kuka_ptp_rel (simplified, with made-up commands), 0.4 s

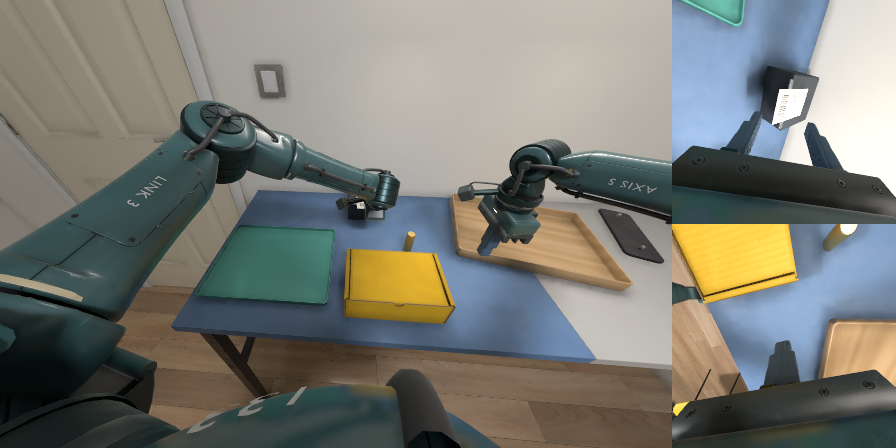R joints 101 35 -107 81 -79 81 -58, 537 -196 136, 0 0 -100, 98 22 0, 0. L joints 101 9 -124 76 54 -60 12, 668 84 122, 74 19 -65, 63 16 76, 60. Torso joints 364. Base. Head 17 40. Camera 111 24 501, 73 22 -64, 28 -96 0

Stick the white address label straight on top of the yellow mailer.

L: PTP_REL {A1 -4.46, A2 -1.85, A3 0.09, A4 -10.20, A5 0.41, A6 4.78, A7 -4.97}
